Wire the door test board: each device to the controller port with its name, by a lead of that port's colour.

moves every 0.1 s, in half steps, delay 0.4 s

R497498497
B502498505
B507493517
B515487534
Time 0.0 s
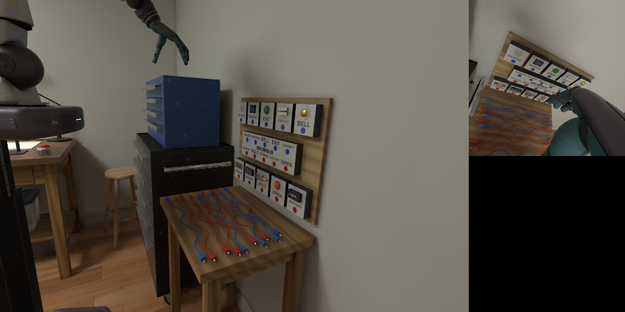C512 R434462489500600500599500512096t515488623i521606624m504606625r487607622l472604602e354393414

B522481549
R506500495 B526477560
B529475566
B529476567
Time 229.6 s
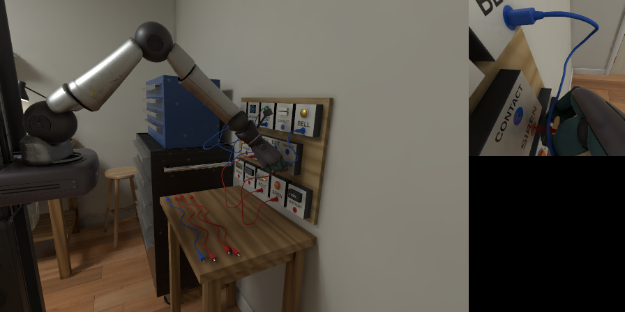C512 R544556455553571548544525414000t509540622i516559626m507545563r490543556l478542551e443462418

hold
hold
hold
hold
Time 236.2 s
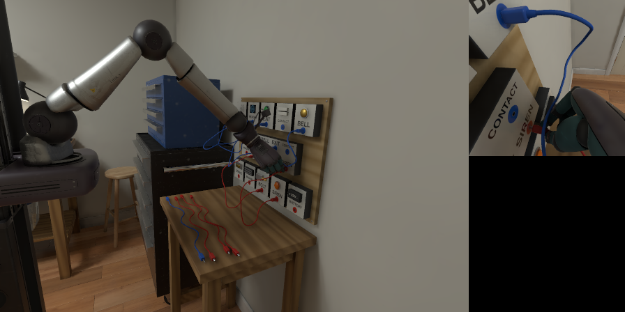C512 R542556455552570548545525414000t501542623i516557627m506544565r490542558l478541553e442461418

R492500499499498498500t511488501i499510499m500499509r500499505l500499504
R488504495500498497500t512487501i499508498m500498505
R488506489t514488501i499508498m500499504r500500502l500500502
R485506486t507494501i500503499m500500502
R488502489t502499501i500500501
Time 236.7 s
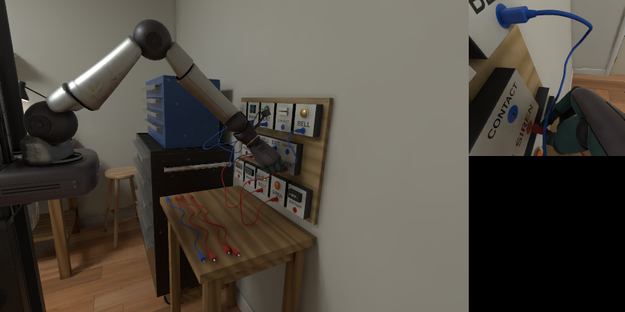C512 R542556455552570548545525414000t503539622i516558626m506544568r490541561l479540556e441460418

Rt498502501i500499501m500501501r500500502l501500501
hold
Ri500499500
hold
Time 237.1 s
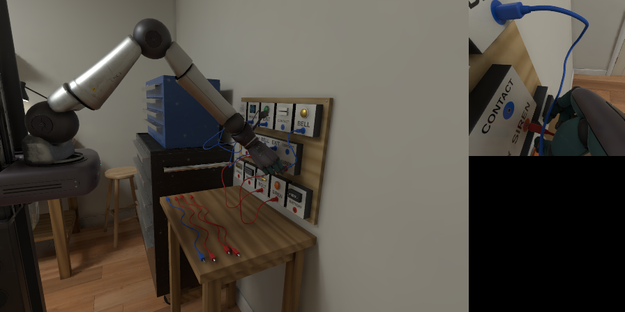C512 R540557454553570549546525415013t517526624i515566624m506543573r490541564l478539558e441459418

hold
hold
R496498501t500506500i500495500
R493498504
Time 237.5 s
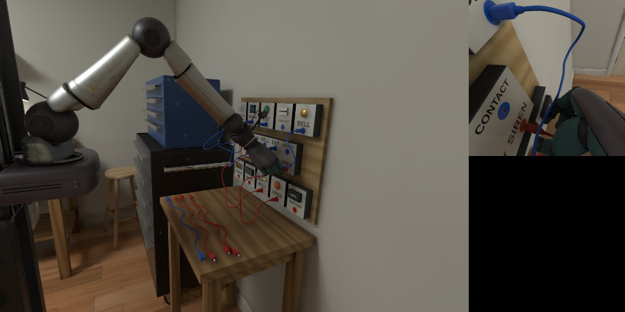C512 R540558453553570548546525415010t515529625i515565626m506543574r490541566l479539559e440459418

Rt500506500i500494500
Rt500506500i501494500
Rt500506500i501494500
Rt500506500i501494500
Rt500503499i500497499
Rt501511496i502488496m500500499r500500499
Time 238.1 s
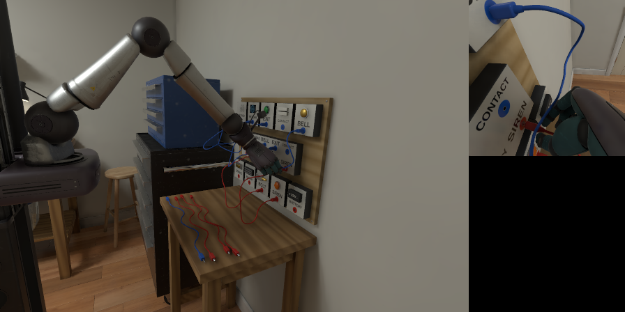C512 R539557454553570548546525415001t515535625i516559626m506544574r490541566l479539559e440458418

Rt501511496m500500498r500500498l500500498
Rt501512497i502488497m500500497r500500497
R500496500502498499500t501512496i502487496m500500497l500500497
R503496500t501514496i502486496m500500497r499500497
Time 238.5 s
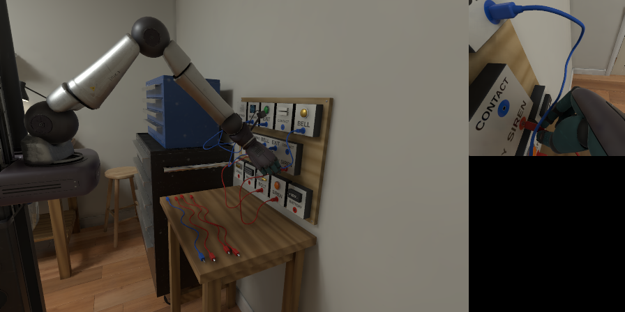C512 R539557454553570548546525415000t515538625i516556626m506544574r490541565l479539559e440458418

R505496503t502515495i503485495m500500497l500501498
R508494506t502516495i503484494r500501498l500501498
R512494511t502517494i503482493m500500498r500501498
R514494517t502518493i503481492m500500498
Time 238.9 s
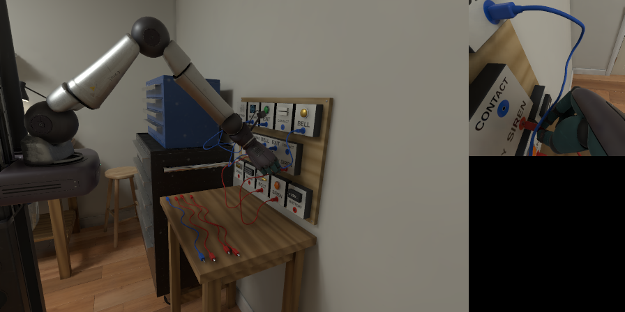C512 R539557454553570549546525415000t515539625i516556626m506544570r490541562l479540556e440458418

R517494520t503519493i504480492l500500499
R518494524t504520492i504478491m500501498r500501499
R521492527
R523492533t503515495i501480493r500501499l501500499
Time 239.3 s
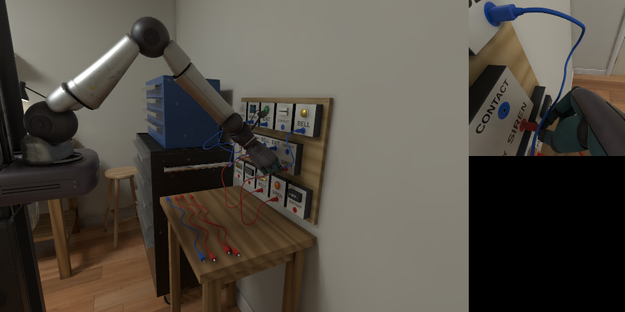C512 R540557453553570548546525415000t513540625i516556627m507544568r490541560l478541554e441459418

R520496533t504509497i502486495
R520496533t504507498i501486496m500499502r500499501l501500501
hold
Rt512509499i501483495m500499502r500499502
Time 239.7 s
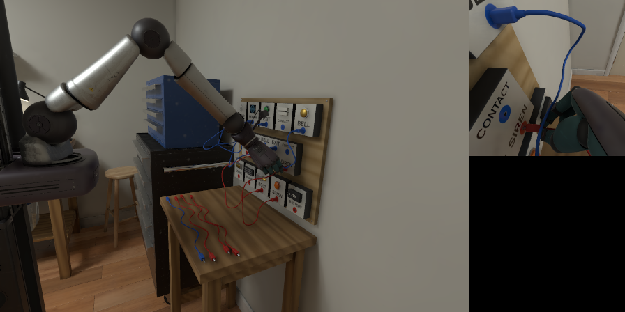C512 R541557453553570547544524414000t511543624i516558627m507545566r490542559l478541554e441460418

Rt513510498i503482494
Rt513512498i503481494
Rt514513497i504480493r500500499
Rt514514496i504479492m500500499
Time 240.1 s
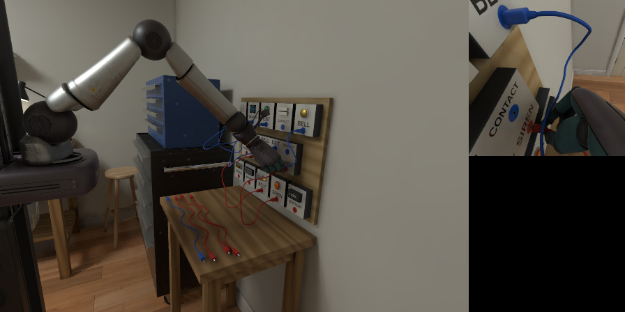C512 R542556455553570548545524414000t502543623i515559627m507544568r490541560l479540554e442460418

Rt514515496i504477492l500500499
R506500516502498499500t513512497i501480493
R502500509t513502500i498490496m500500503r500500502l500500502
R497500503t511490502i496501498m500500506r500498503l500500503
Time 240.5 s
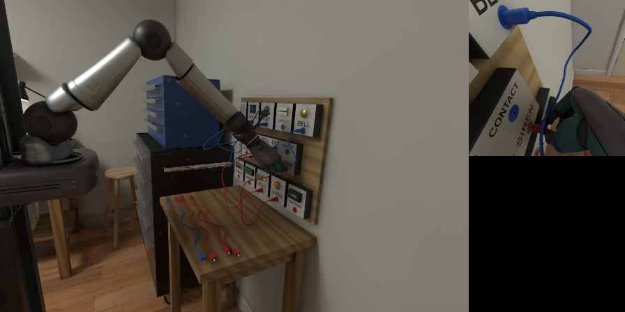C512 R542556455553570548545524414000t502543623i518559627m507543568r490541560l479540555e442460418

R490506498t511487502i499507498m500500506r500498504l500500503
R486506493t513487501i498508498m500500504r500499503
R487506488t514490501i498508499l500500502
R485506486t507496500i498504500r500500502
